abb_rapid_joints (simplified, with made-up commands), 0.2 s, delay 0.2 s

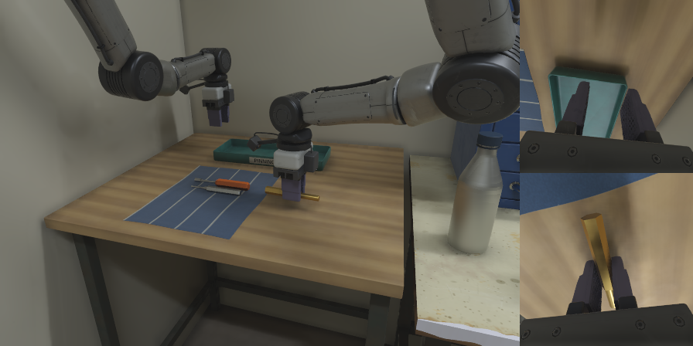R joints 31 24 -86 97 33 -78 -17, 307 -56 33, 0 0 -100, 100 7 0, 16. L joints 24 6 1 71 5 -94 95, 544 299 98, 0 0 -100, 99 15 0, 40. Torso joints 547. Base. Camera -336 -348 372, 80 46 -38, 49 -87 -3
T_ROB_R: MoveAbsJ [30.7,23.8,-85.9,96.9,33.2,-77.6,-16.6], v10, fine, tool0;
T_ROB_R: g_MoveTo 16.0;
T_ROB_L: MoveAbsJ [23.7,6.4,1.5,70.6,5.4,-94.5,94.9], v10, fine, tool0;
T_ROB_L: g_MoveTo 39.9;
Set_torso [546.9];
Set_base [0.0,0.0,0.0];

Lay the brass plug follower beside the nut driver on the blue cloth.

T_ROB_R: MoveAbsJ [34.0,15.5,-84.6,95.7,35.5,-85.0,-15.5], v300, fine, tool0;
T_ROB_R: g_MoveTo 0.1;
Set_base [0.1,0.0,0.0];
